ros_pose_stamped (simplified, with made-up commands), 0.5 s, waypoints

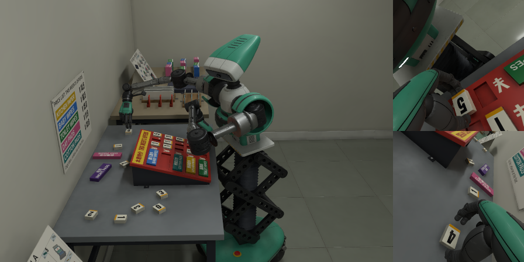R 509 -509 58, 1 0 -100, 35 94 0, 57, tips 15 11 124, 24 83 125, 6 83 125, -10 40 66, -21 39 59. L 211 -40 75, 23 -8 -97, 91 -33 25, 41, tips 15 -18 124, 24 -74 125, 6 -74 126, -10 -43 56, -22 -42 51. Base. Camera 866 1667 967, -31 -86 -41, -94 35 -2
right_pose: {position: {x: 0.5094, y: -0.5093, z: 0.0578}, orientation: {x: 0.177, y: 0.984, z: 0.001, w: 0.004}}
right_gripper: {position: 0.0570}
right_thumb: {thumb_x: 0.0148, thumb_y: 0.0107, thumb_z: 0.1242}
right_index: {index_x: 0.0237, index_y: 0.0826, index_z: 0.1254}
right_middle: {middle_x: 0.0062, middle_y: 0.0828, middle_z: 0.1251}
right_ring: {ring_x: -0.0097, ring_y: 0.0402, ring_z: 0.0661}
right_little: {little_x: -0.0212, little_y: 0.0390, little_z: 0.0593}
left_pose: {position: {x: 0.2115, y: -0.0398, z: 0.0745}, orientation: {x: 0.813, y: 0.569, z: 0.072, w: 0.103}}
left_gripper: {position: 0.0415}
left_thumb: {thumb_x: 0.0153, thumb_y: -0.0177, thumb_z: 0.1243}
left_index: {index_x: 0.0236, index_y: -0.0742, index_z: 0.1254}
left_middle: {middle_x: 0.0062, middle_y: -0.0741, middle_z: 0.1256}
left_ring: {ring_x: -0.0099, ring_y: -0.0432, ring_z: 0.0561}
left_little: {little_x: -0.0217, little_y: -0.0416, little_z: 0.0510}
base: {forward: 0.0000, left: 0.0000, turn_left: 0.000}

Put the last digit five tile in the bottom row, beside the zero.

right_pose: {position: {x: 0.5095, y: -0.5088, z: 0.0578}, orientation: {x: 0.177, y: 0.984, z: 0.000, w: 0.004}}
right_gripper: {position: 0.0573}
right_thumb: {thumb_x: 0.0148, thumb_y: 0.0105, thumb_z: 0.1242}
right_index: {index_x: 0.0236, index_y: 0.0828, index_z: 0.1254}
right_middle: {middle_x: 0.0061, middle_y: 0.0830, middle_z: 0.1252}
right_ring: {ring_x: -0.0097, ring_y: 0.0403, ring_z: 0.0662}
right_little: {little_x: -0.0207, little_y: 0.0396, little_z: 0.0587}
left_pose: {position: {x: 0.2115, y: -0.0413, z: 0.0705}, orientation: {x: 0.815, y: 0.566, z: 0.068, w: 0.105}}
left_gripper: {position: 0.0259}
left_thumb: {thumb_x: 0.0162, thumb_y: -0.0297, thumb_z: 0.1223}
left_index: {index_x: 0.0230, index_y: -0.0681, index_z: 0.1244}
left_middle: {middle_x: 0.0061, middle_y: -0.0679, middle_z: 0.1242}
left_ring: {ring_x: -0.0100, ring_y: -0.0434, ring_z: 0.0560}
left_little: {little_x: -0.0213, little_y: -0.0416, little_z: 0.0510}
base: {forward: 0.0000, left: -0.0002, turn_left: 0.000}
